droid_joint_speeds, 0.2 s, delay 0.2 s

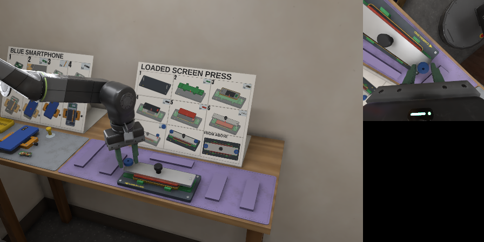R joints 6 26 88 0 66 113, 503 -112 55, 0 0 -100, -87 49 0, 38. Torso joints 287. Base. Camera -34 -709 677, 69 50 -52, 57 -82 -3

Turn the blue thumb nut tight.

[0.00, 0.01, 0.00, -0.01, -0.01, -2.06, 0.66, 0.000, 0.000, 0.000, 0.00]
